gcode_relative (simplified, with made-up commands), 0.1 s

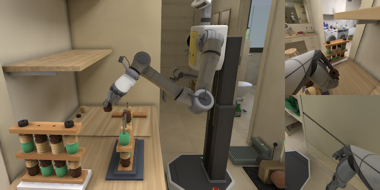R 222 -246 842, -38 0 -93, 93 2 -38, 104, tips 9 -10 133, 25 112 135, 7 113 135, -11 113 131. L 611 580 1109, 53 -15 -83, -22 -97 3, 18, tips 15 -28 134, 16 -75 135, 7 -48 67, -11 -47 60. Base. Camera 446 1361 1400, 2 -95 -31, -100 -2 -1

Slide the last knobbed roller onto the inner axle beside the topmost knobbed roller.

T2 G91 G1 X-14.9 Y15.6 Z8.1 A0.4 B0.2 C0.6 S2.8
T2 M100 (thumb) -1.0 0.0 0.0
